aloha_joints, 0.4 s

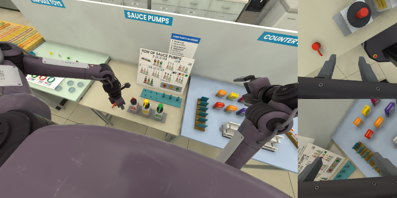R joints 6 -2 9 135 18 -101 23, 493 -288 1192, 64 0 -77, -58 -65 -49, 110. L joints 89 64 -124 111 -57 -12 96, 370 303 939, -1 0 -100, -61 -79 1, 48. Torso joints 890. Base. Camera 118 23 1584, 48 15 -87, 31 -95 0
[1.555, 1.125, -2.162, 1.944, -1.000, -0.212, 1.675, 0.44, 0.101, -0.042, 0.158, 2.349, 0.309, -1.758, 0.402, 1.00, 0.890, 0.000, 0.000, 0.000]

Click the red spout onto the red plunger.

[1.393, 1.134, -2.089, 1.628, -0.894, -0.112, 1.337, 0.44, 0.096, -0.043, 0.158, 2.350, 0.309, -1.754, 0.400, 1.00, 0.891, 0.000, 0.000, 0.000]
